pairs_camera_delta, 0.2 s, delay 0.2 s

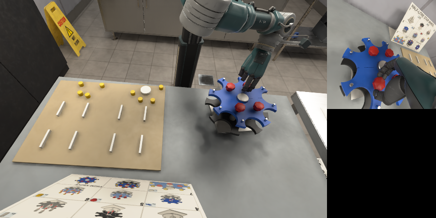R 342 -98 651, 1 54 84, -52 72 -46, 32, tips 15 22 124, 24 68 125, 6 69 125, -10 43 56, -22 42 51. Base. Camera 611, 4 -59 -81

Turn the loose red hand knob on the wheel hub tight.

position x=+0 y=+2 z=-1 rotation rx=+2.3 ry=-30.8 rz=-41.8 grip=+7 thumb thumb_x=-1 thumb_y=-2 thumb_z=+0 index index_x=+0 index_y=+5 index_z=+0 middle middle_x=+0 middle_y=+4 middle_z=+0 ring ring_x=+0 ring_y=-1 ring_z=+5 little little_x=+0 little_y=-2 little_z=+3 | base forward=+0 left=+0 turn_left=+0.0
